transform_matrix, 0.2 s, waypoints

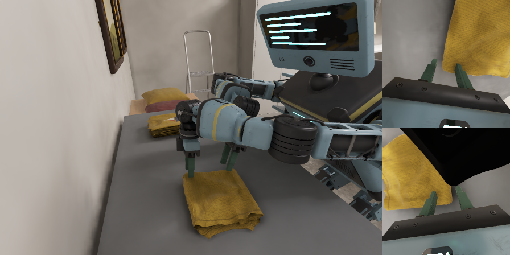R 510 29 49, 35 12 -93, 2 -99 -12, 46. L 643 27 49, 9 12 -99, 1 99 12, 45. Base. Camera 730 642 483, -15 -90 -41, -98 19 -6
right matrix: 0.936 0.019 0.351 0.510 -0.023 -0.993 0.115 0.029 0.351 -0.116 -0.929 0.049; gripper: 0.046
left matrix: -0.996 0.005 0.091 0.643 0.016 0.993 0.118 0.027 -0.090 0.119 -0.989 0.049; gripper: 0.045
base: 0.000 0.000 0.000

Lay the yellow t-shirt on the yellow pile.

right matrix: 0.935 0.020 0.354 0.511 -0.021 -0.993 0.113 0.029 0.354 -0.113 -0.929 0.040
left matrix: -0.996 0.007 0.091 0.642 0.017 0.993 0.116 0.026 -0.090 0.118 -0.989 0.039
